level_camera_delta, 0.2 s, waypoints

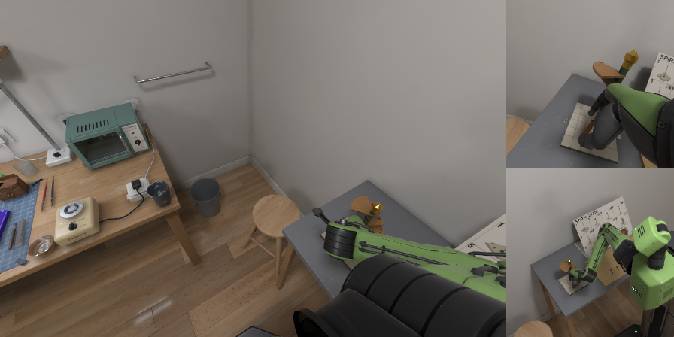R 285 621 321, -3 95 30, 91 -10 40, 25, tips 15 19 124, 15 75 125, 7 43 74, -10 41 66. Base. Head -29 46. Camera 727, 0 72 70, 100 0 0

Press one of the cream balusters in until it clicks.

R500515500500500500499t500500500i500500500m500500500r500500500 B500500500 E502500
